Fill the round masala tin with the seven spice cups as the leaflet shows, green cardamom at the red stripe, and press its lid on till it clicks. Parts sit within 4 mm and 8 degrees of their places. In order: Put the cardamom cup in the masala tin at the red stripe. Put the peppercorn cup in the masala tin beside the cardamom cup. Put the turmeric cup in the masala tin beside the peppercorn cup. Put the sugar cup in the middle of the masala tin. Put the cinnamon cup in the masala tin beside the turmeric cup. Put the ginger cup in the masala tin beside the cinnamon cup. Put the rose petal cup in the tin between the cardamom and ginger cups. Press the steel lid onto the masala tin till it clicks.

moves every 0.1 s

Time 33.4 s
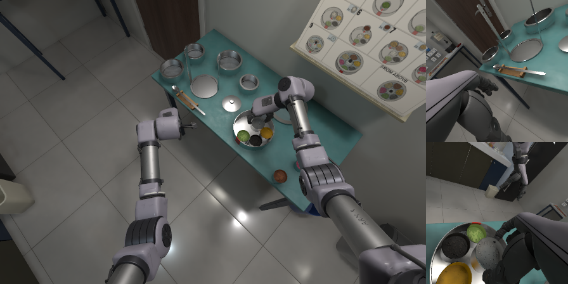C569 R546696346500600500400500500034t514513625i523578626m505545563r488543556l472540551e571636270 L460697342500600500527500404096t515512623i526395624m505394625r484394622l460398603e460640237

R493507501i499489498
Ri499490498
R500500500t502509499i499491499
R500501500500500500500t502508499i499492499
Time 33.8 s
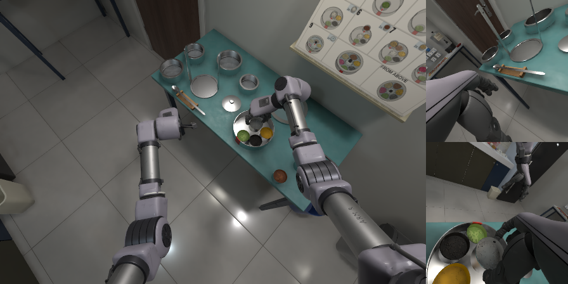C569 R545697347500600500400500498034t514513625i523578626m505545563r488543556l472540551e568635272 L461697342500600500527500404096t515512623i526395624m505394625r484394622l460398603e460640237

hold
hold
R499501502496500498500t501509499i499491499
R498504502493500497500t501510499i499490499
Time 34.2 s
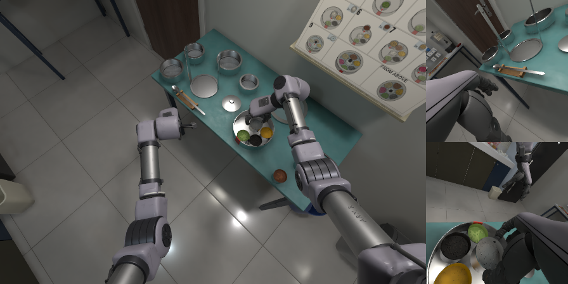C569 R545698347501600496400501498034t515513624i523578626m505545563r488543556l472540551e567634273 L461697342500600500527500404096t515512623i526395624m505394625r484394622l460398603e460640237

R497507503494500498500
R499512501
R500516499
R500519499
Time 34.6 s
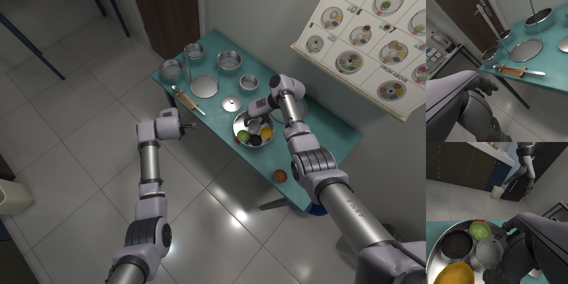C569 R544703347502600492400502498034t515513624i523578626m505545563r488543556l472540551e564630278 L460697342500600500527500404096t515512623i526395624m505394625r484394622l460398603e460640237

R500518500t501508500i499491499
R500516500t501506500i499493499
R500512500t501502500i500498500
R500508499t500500499i500501500
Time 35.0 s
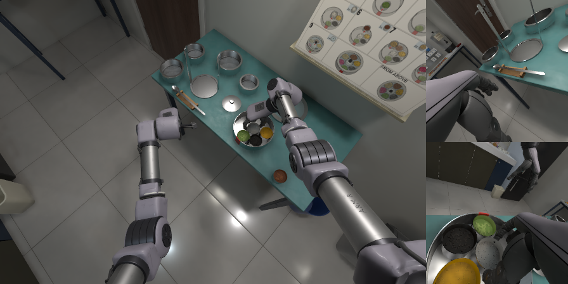C569 R544709347502600492400502498035t515512624i523579626m505545563r488543556l472540551e562625283 L460697342500600500527500404096t515512623i526395624m505394625r484394622l460398603e460640237

Rt500500499
Rt500499500i500501500
Ri500501500
Rt500497501i500503500
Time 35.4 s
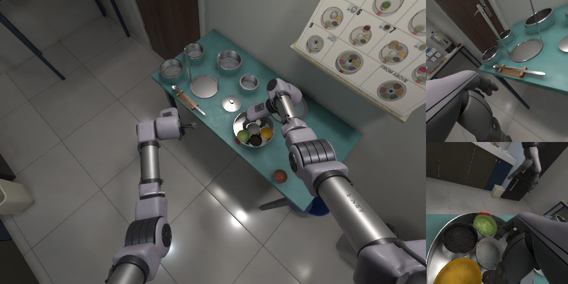C569 R544710346502600493400502498039t514509624i524582626m505545563r488543556l472540551e562625283 L460697342500600500527500404096t515512623i526395624m505394625r484394622l460398603e460640237

Rt500496500i500504500
Rt500497500i500504500m500499503r500499502l500499502
R500499501t500499500m500499506r500498506l500499504
R500493501504500501500r500497507l501498505
R501485500507500502500t501501500m500500506r500498506l500499505
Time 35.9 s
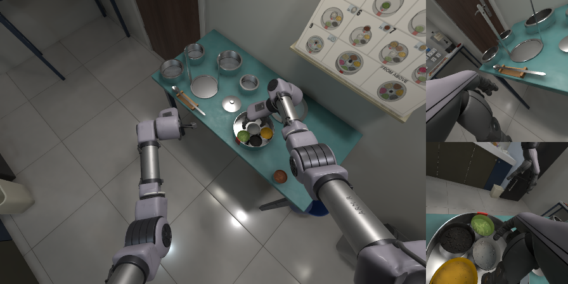C569 R544708347502600496400502498042t514507624i524585626m505544569r489540562l473538556e563627281 L460697342500600500527500404096t515512623i526395624m505394625r484394622l460398603e460640236

R505480489506502502500m500500505r500499504l500499504
R508475481503505502500t500498500i500502500m500500505r500500503
R514478468501510501500t500496500i500504500l500500502
R519487458499514500500l500500501
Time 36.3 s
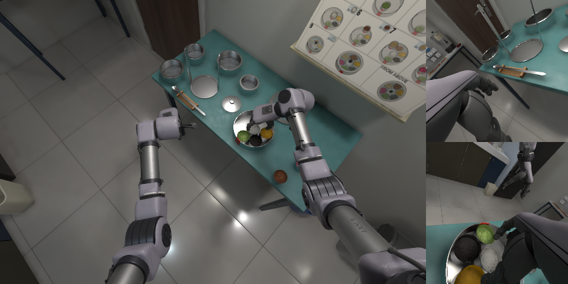C569 R549699338500600501400500508045t515506624i524587626m505544574r489540566l473538559e573641262 L460697342500600500527500404096t515512623i526395624m505394625r484394622l460398603e460640237

R521495451499515500500
R521498451500515501500
R522500452500515501500
R522501451499516501500
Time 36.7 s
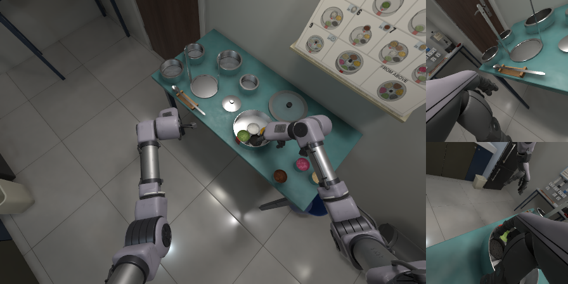C569 R558698318501600501405500530047t515504624i524588626m505544574r489540566l473538559e591647237 L460697342500600500527500404096t515512623i526395624m505394625r484394622l460398603e460640237

R522501450499516501500
R521502452499515500500
R521505454500515500500
R519508458500514501500
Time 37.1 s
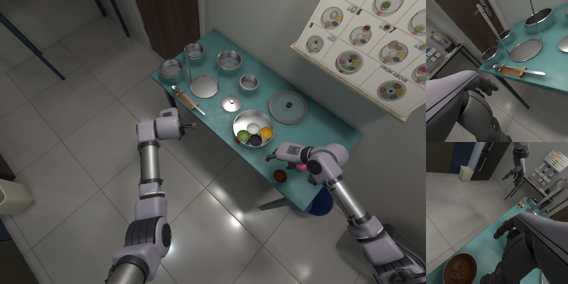C569 R566699299500600500413500550047t515504624i524588626m505544574r489540566l473538559e609640215 L460697342500600500527500404096t515512623i526395624m505394625r484394622l460398603e460640237

R515512467500510501500
R509515480500506500500
R503512492500503500500
R501506497
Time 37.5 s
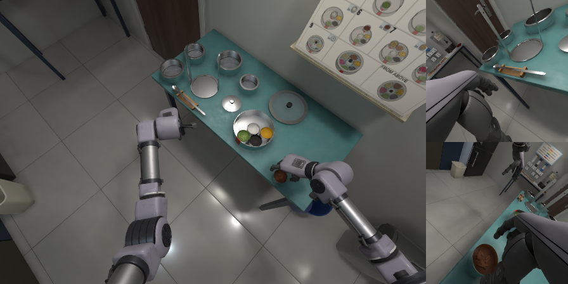C569 R569704291500600500418500557047t515504624i524588626m505544574r489540566l473538559e613635204 L460697342500600500527500404096t515512623i526395624m505394625r484394622l460398603e460640237

hold
hold
R500509500i500501500
R500517500t500503500i500497500
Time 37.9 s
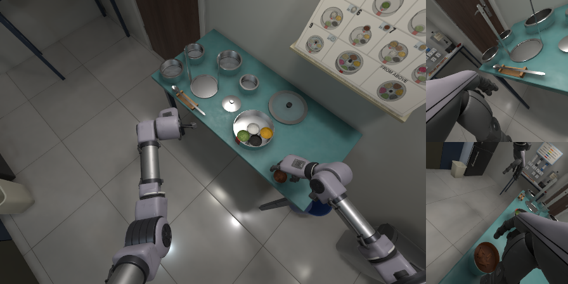C569 R570706291500600500418500557047t515504624i524589626m505544574r489540566l473538559e613636204 L461697342500600500527500404096t515512623i526395624m505394625r484394622l460398603e460640237

R500518499t500507500i499494500
R500512500t500510500i499490500
R500507500t500502500i500498500
Rt501507500i500493500m500500498r500500498l500500499
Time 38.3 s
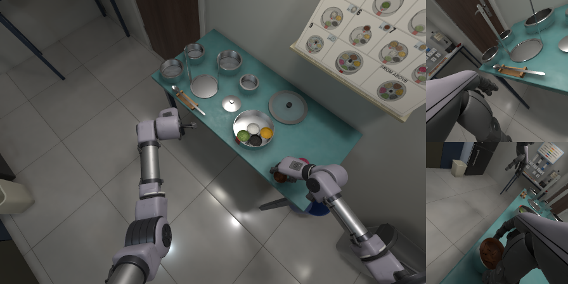C569 R570711291500600500418500557037t515511624i524582626m505544574r489540566l473538559e609638204 L460697342500600500527500404096t515512623i526395624m505394625r484394622l460398603e460640237

R500500500t501513499i499488498m500500497r500500497l500500497
Rt501516499i499485498
Rt501516498i499485497m500500497r500500497
Rt502517498i499485498m500500497r500500497l500500498
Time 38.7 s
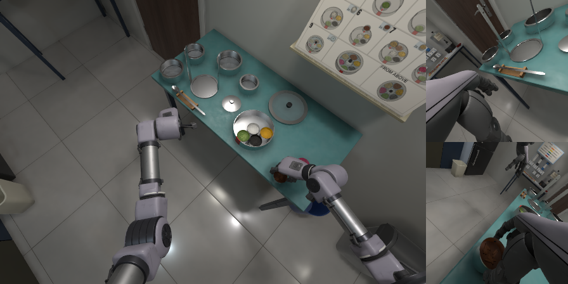C569 R570711291500600500418500557034t514513624i523580626m505544571r489540562l473538557e609638204 L460697342500600500527500404096t515512623i526395624m505394625r484394622l460398603e460640237

R500495500m500500497l500500498
R500488500i499484498m500500497r500500497l500500498
R500477503m500500497l500500498
R499466507500501500500
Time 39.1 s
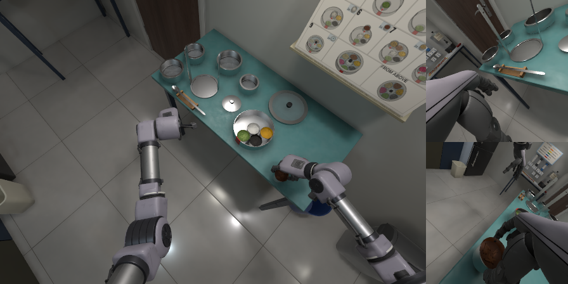C569 R570704292500600500418500557033t514513624i523580626m505544567r489540559l473538554e612636204 L460697342500600500527500404096t515512623i526395624m505394625r484394622l460398603e460640237

R497463519500502500500m500500497r500501498l500501498
R493468536499504500500
R490479550500505500500
R488489556500506500500m500501498r500501499l500501498
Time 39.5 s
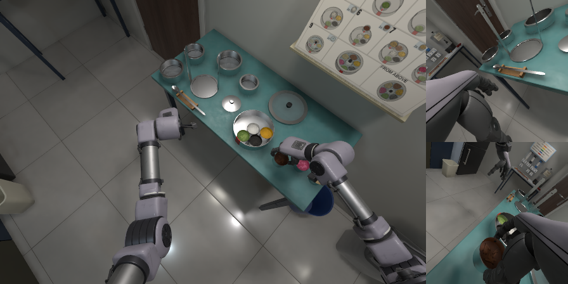C569 R567693307500600500421500562033t514513625i523580626m505544564r488541557l473539552e612638215 L460697342500600500527500404096t515512623i526395624m505394625r484394622l460398603e460640237

R489497556500506500500
R489499557500506500500
R489499557500506500500t503516498r500501499l500501500
R488500558501506500500
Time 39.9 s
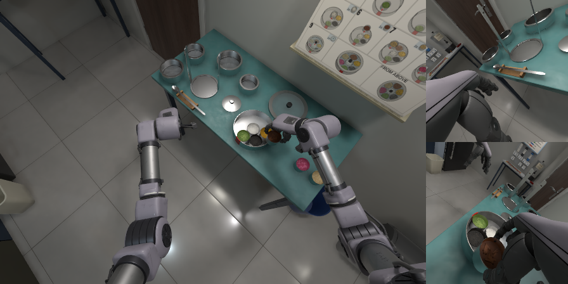C569 R562692331499600499427500568034t514513625i523580626m505545563r488542556l472540551e595646234 L460697342500600500527500404096t515512623i526395624m505394625r484394622l460398603e460640237

R489502557501506499500
R490504554501506499500
R492507544501505499500
R494512531
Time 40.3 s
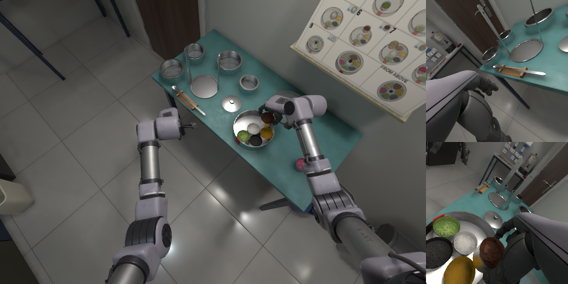C569 R558695351500600500432500573034t514513625i523580626m505545563r488543556l472540551e580645253 L460697342500600500527500404096t515512623i526395624m505394625r484394622l460398603e460640237

R497512516500502499500
R499507506
hold
R501500500501500500500
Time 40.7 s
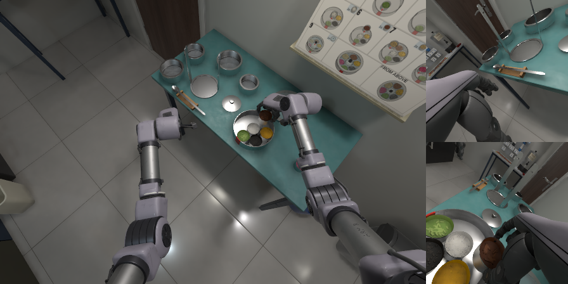C569 R558697354500600499433501574034t514513625i523580626m505545563r488543556l472540551e576643258 L460697342500600500527500404096t515512623i526395624m505394625r484394622l460398603e460640237

hold
hold
hold
R500501500
R501503500
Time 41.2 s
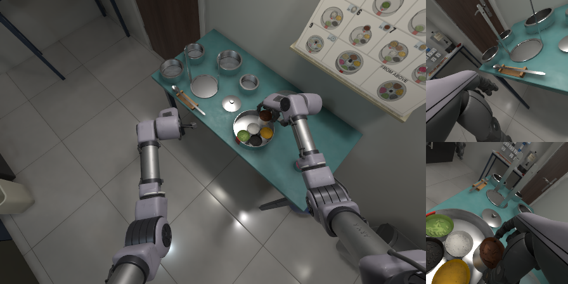C569 R558698354500600500433500574034t514513625i523580626m505545563r488543556l472540551e576643258 L460697342500600500527500404096t515512623i526395624m505394625r484394622l460398603e460640237

R501508500
R500512500
R500517500
R500519500
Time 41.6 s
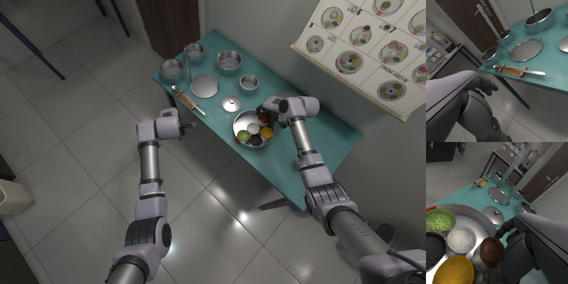C569 R558703354500600500433500574034t514513625i523580626m505545563r488543556l472540551e575643258 L460697342500600500527500404096t515512623i526395624m505394625r484394622l460398603e460640237

R500519500
R500517499t502512498i499488498
R500513499t501504500i500496500
R501507500t500499500i500501500
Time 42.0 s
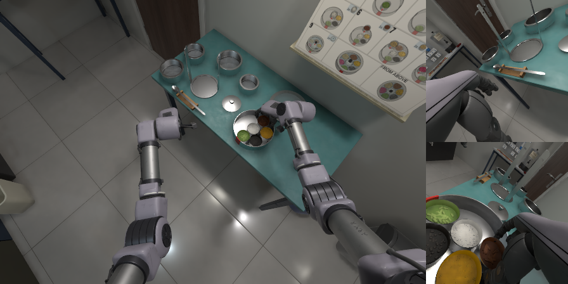C569 R558710354500600500433500574035t514513624i524581626m505545563r488543556l472540551e574643259 L460697342500600500527500404096t515512623i526395624m505394625r484394622l460398603e460640237

R501503500
Ri500501500
R500500500t500499500
Rt500497500i500503500
R500498500t500496500i500503500
R500490500m500500501
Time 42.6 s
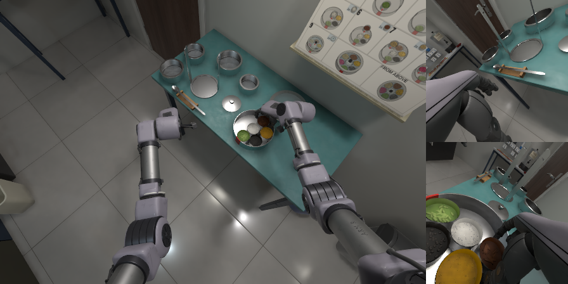C569 R558710354500600500433500574040t514509625i524584626m505545563r488543556l472540551e574643259 L460697342500600500527500404096t515512623i526395624m505394625r484394622l460398603e460640237

R502481499500501500500t500499500i500501500m500499505r500498505l500499504
R509475492500506500500m500498507r500499505l501498505
R518476483500512500500t500497500i500503500m500498508r500499505l501498506
R525483475500516500500t501496500i501504500m500500506r500499506l500499504
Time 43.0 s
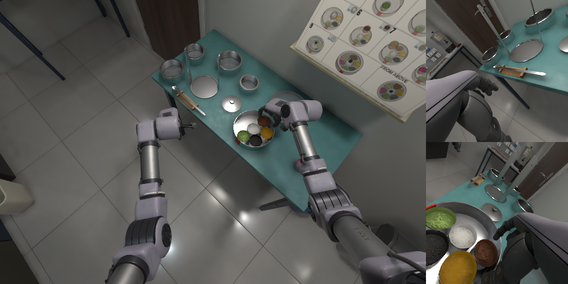C569 R562701351500600500440500580041t514508625i524585626m505543570r488541561l473538556e579645252 L460697342500600500527500404096t515512623i526395624m505394625r484394622l460398603e460640237

R528491473500518500500t501496500m500501504l500499503
R529496472500520501500r500499504
R529498472500520501500
R529500472500520500500m500500501l500500501
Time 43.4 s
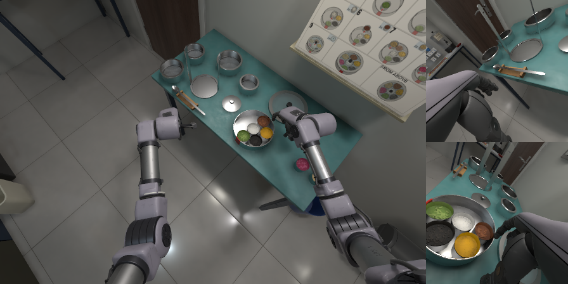C569 R573698340500600500463500593047t515504625i524589626m505544573r489540566l473537559e590647237 L460697342500600500527500404096t515512623i526395624m505394625r484394622l460398603e460640237

R529500473500520500500
R528501473500520500500
R529501473499520500500
R529501472499520500500
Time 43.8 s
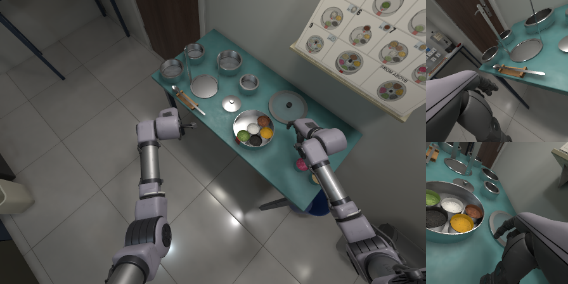C569 R585698328500600500491500600047t515504625i524589626m505544574r489540566l473538559e600645224 L460697342500600500527500404096t515512623i526395624m505394625r484394622l460398603e460640237

R529500473500519500500
R528500473500519500500
R528500473500520500500
R529500473500520500500
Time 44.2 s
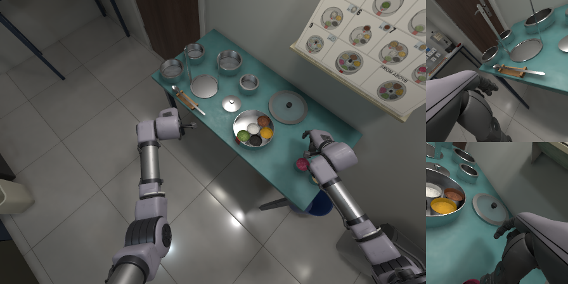C569 R597698317500600500519500598047t515504625i524589626m505544574r489540566l473538560e609639213 L460697342500600500527500404096t515512623i526395624m505394625r484394622l460398603e460640237

R529501473500520500500
R529501473500520500500
R528500473500520500500
R528500473499520500500
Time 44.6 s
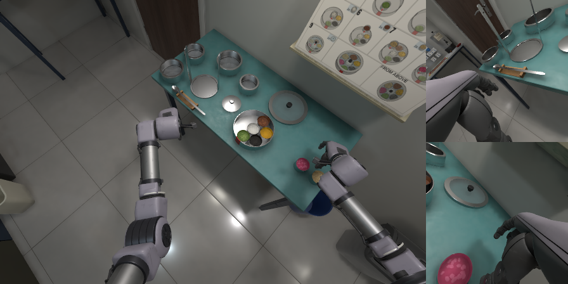C569 R609698305500600501546500589047t515504625i524589626m505544574r489540566l473538560e618631205 L460697342500600500527500404096t515512623i526395624m505394625r484394622l460398603e460640237

R529500473499520500500
R530501472500520500500
R529500473500519499500
R528500473500520500500
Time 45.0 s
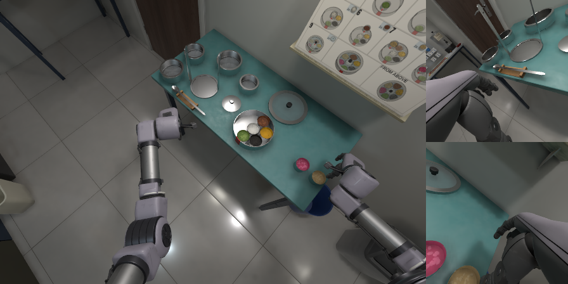C569 R621698294500600500569500572047t515504625i524589626m505544574r489540566l473538560e627621202 L460697342500600500527500404096t515512623i526395624m505394625r484394622l460398603e460640237

R528500474500520500500
R528501474499519500500
R525502476499517500500
R520502480500514500500
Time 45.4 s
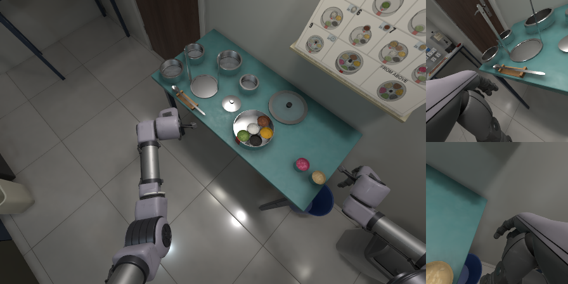C569 R632698283500600500586500551047t515504625i524589626m505544574r489540566l473538560e634610202 L460697342500600500527500404096t515512623i526395624m505394625r484394622l460398603e460640237

R515502485500511500500
R508502492
hold
hold
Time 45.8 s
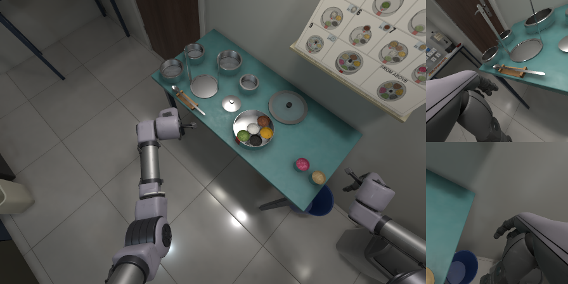C569 R637699279500600500590500543047t515504625i524589626m505544574r489540566l473538560e636607202 L460697342500600500527500404096t515512623i526395624m505394625r484394622l460398603e460640237

hold
B501501500
B505508500
B512520500
B521534500
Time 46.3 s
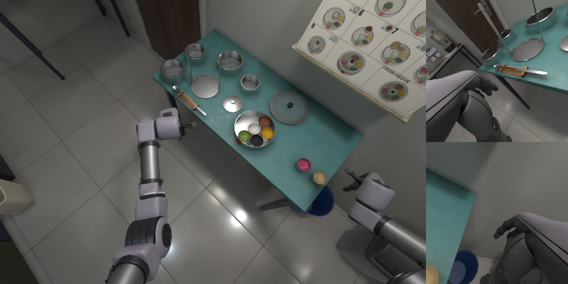C569 R637699279500600500590500543047t515504625i524589626m505544574r489540566l473538560e636607202 L461697342500600500527500404096t515512623i526395624m505394625r484394622l460398603e460640237

B526543500
B528545500
R500500500 B524540500
B517528500
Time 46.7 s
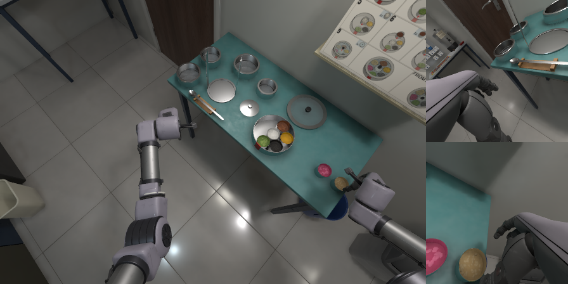C569 R636699280499600500590501543047t515504625i524589626m505544574r489540566l473538560e637607202 L460697342499600500527500404096t515512623i526395624m505394625r484394622l460398603e460640237

B508514500
hold
hold
hold
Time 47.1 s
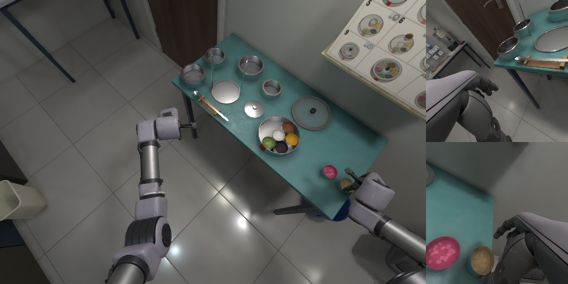C569 R637699279500600500590500543047t515504625i524589626m505544574r489540566l473538560e636607202 L461697342500600500527500404096t515512623i526395624m505394625r484394622l460398603e460640237

hold
hold
hold
R501512501
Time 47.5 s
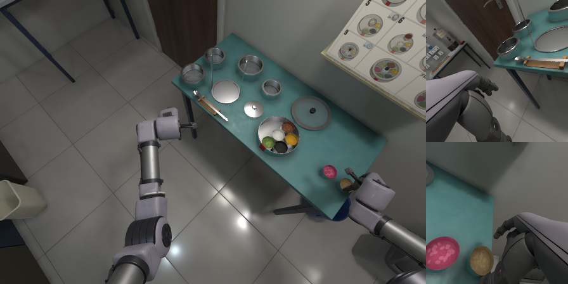C569 R637699279500600500590500543047t515504625i524589626m505544574r489540566l473538560e636607202 L460697342500600500527500404096t515512623i526395624m505394625r484394622l460398603e460640237

R501523502i500499500
R499526501t500504500i500496500
R499519501500500499500t500505500i500494500
R501513501t500509500i499492500
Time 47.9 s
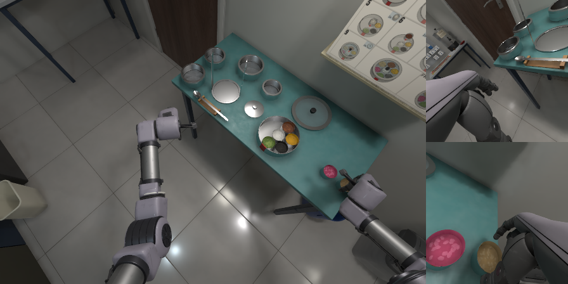C569 R637708280500600500590500543043t515507625i524585626m505544574r489540566l473538560e627620198 L460697342500600500527500404096t515512623i526395624m505394625r484394622l460398603e460640237

R500511500t500508500i500496500
R500507499t500502500i500496500
Rt500497500i500499500
Rt500502500i499493500m500500499l500500499
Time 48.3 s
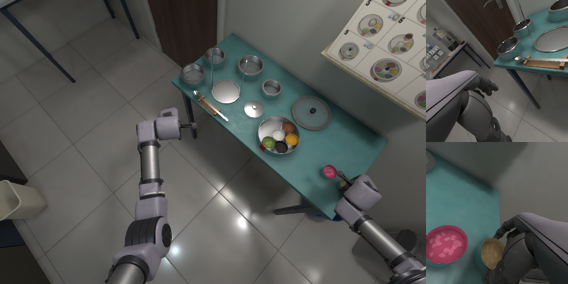C569 R637711280500600500590500543037t515511625i524581626m505544574r489540566l473538560e624623198 L460697342500600500527500404096t515512623i526395624m505394625r484394622l460398603e460640237

Rt500510499i499488498m500500497r500500497l500500497
R500499500t501516498i499484497
R500493500t501516498m500500497r500500497
R500484501t502518498i499484497m500500497r500500497l500500498
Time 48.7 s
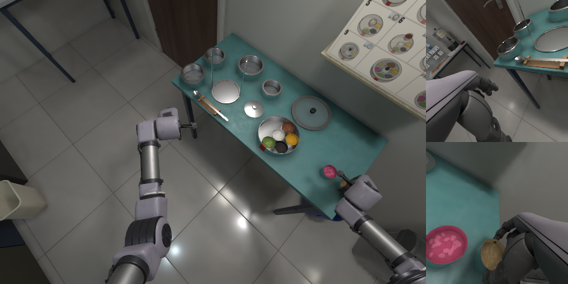C569 R637710280500600500590500543034t514512624i523578625m505544571r489540563l473538557e625622198 L460697342500600500527500404096t515512623i526395624m505394625r484394622l460398603e460640237

R499472503500501500500m500500497r500500497l500500498
R494463507m500500497l500500498
R483464519500502500500t503517498m500500497r500501497l500500498
R472472530500503500500t503516499i499486498m500500497l500501498
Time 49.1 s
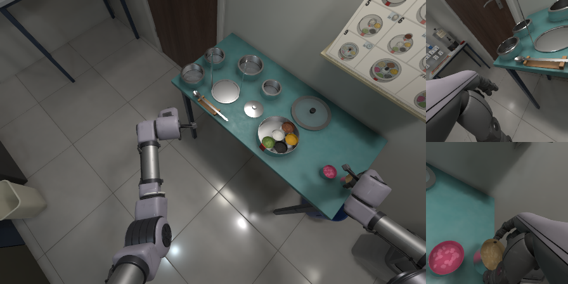C569 R634697284501600501591499541034t514512624i523578625m505544567r489540560l473538554e634611203 L461697342500600500527500404096t515512623i526395624m505394625r484394622l460398603e460640237

R463484537500504500500t503515499m500500497r500501497l500501498
R461493540499504500500i499487498m500500497r500501498l500501498
R460498541499504500500t503514499r500501498
R461499541500504500500t502513499i499487498m500501498r500501499l500501499
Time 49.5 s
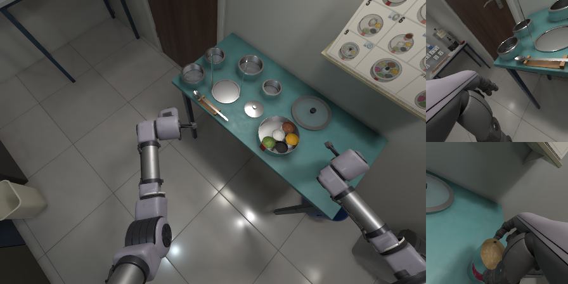C569 R619692299500600500593500536034t515512625i523578626m505544564r488542557l473539552e614635210 L460697342500600500527500404096t515512623i526395624m505394625r484394622l460398603e460640237

R461500541500505500500r500501499l500501499
R460501542500505500500
R461500541501504500500l500501499
R460500542501504500500
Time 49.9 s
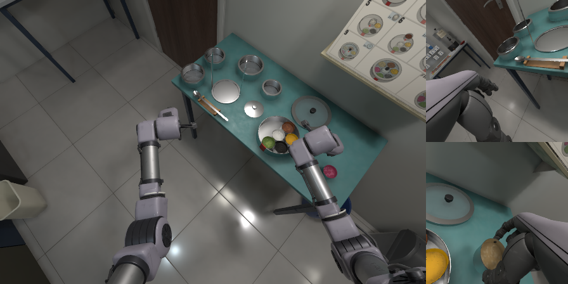C569 R602692317500600500596500530035t515512625i523578626m505545563r488543556l472540551e587650227 L460697342500600500527500404096t515512623i526395624m505394625r484394622l460398603e460640237

R462500541500504500500
R461500542500505500500
R462500541501505500500
R461500540501504500500
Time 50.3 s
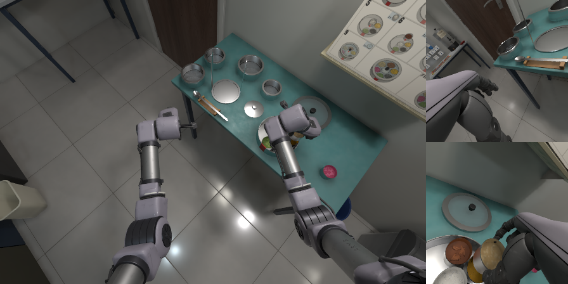C569 R586692334500600500597500523035t515512625i523578626m505545563r488543556l472540551e567649246 L460697342500600500527500404096t515512623i526395624m505394625r484394622l460398603e460640237

R464502538500504500500
R467506535500504500500
R475510527
R484512516501501500500
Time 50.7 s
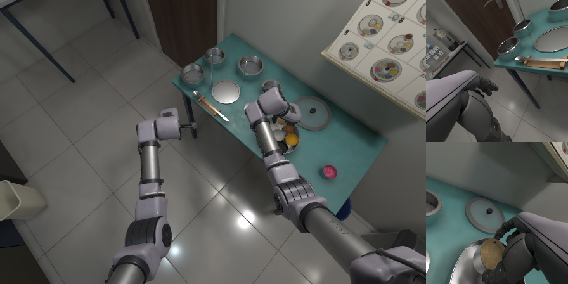C569 R572695348500600500598500518035t515512625i523578626m505545563r488543556l472540551e554642262 L460697342499600500527500404096t515512623i526395624m505394625r484394622l460398603e460640237

R493510506
R498504502
R500500500500500500500
hold
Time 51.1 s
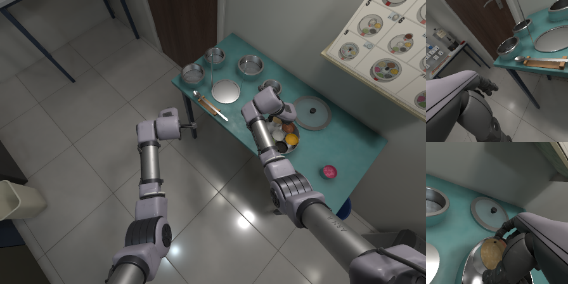C569 R571697350500600500598500518035t515512625i523578626m505545563r488543556l472540551e552641264 L460697342500600500527500404096t515512623i526395624m505394625r484394622l460398603e460640237

R501500500
R501502501
R502504501
R501508501
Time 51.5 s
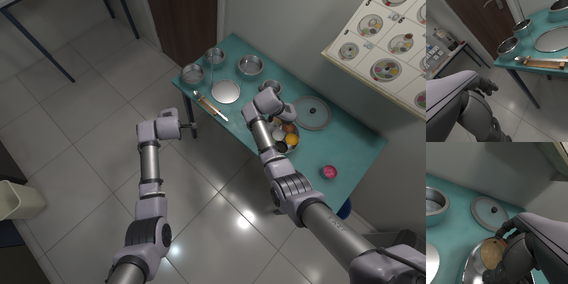C569 R571698350500600500598500518035t515512625i523578626m505545563r488543556l472540551e552641264 L460697342500600500527500404096t515512623i526395624m505394625r484394622l460398603e460640237

R500511500
R500516500
R500519501
R501519501
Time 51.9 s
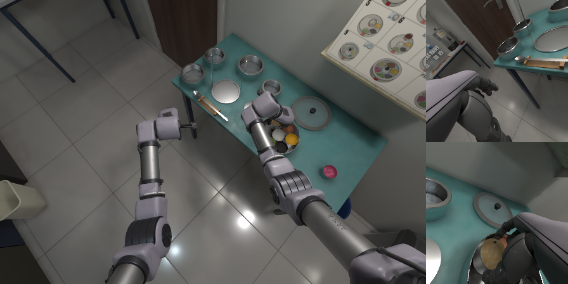C569 R571705350500600500598500518035t515512625i523578626m505545563r488543556l472540551e551640266 L460697342500600500527500404096t515512623i526395624m505394625r484394622l460398603e460640237

R501516501t502510499i499490499
R501512500t501503500i500497500
R500508500t500499500i500501500
hold
